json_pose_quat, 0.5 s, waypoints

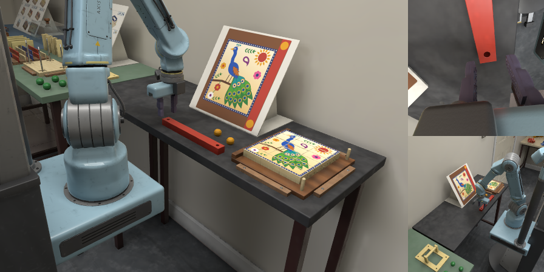R 353 80 50, 0 -2 -100, -100 -1 0, 38. Base. Camera -249 -681 443, 63 64 -45, 73 -68 4
{"arm": {"position": [0.353, 0.080, 0.050], "rotation": [0.005, 0.710, -0.704, 0.006], "gripper": 0.038}, "base": [0.000, 0.000, 0.000]}

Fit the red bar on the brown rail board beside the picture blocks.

{"arm": {"position": [0.353, 0.080, 0.014], "rotation": [0.005, 0.711, -0.704, 0.006]}, "base": [0.000, 0.001, 0.000]}
